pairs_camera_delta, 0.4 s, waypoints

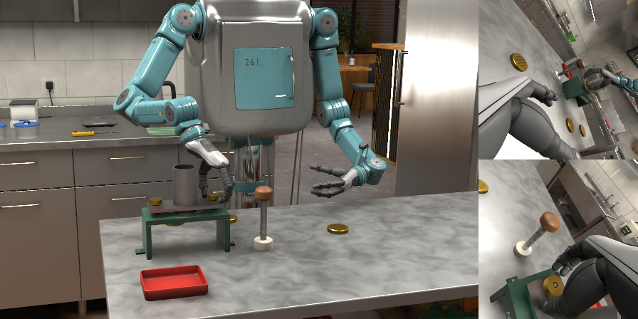R -60 86 1454, -2 98 20, 74 15 -65, 47, tips 14 17 124, 23 77 126, 5 79 125. L 222 52 1753, -99 -13 -4, 3 -52 85, 96, tips 15 12 123, 21 -106 124, 4 -106 125. Base. Camera 556, 1 -97 -23

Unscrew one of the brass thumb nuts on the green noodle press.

R: position x=-7 y=+3 z=-22 rotation rx=-7.0 ry=+9.8 rz=+5.1 grip=-1 thumb thumb_x=+1 thumb_y=+0 thumb_z=+0 index index_x=-2 index_y=+0 index_z=+0 middle middle_x=+0 middle_y=-2 middle_z=+0 | L: position x=+0 y=+0 z=+0 | base forward=+0 left=+0 turn_left=+0.0
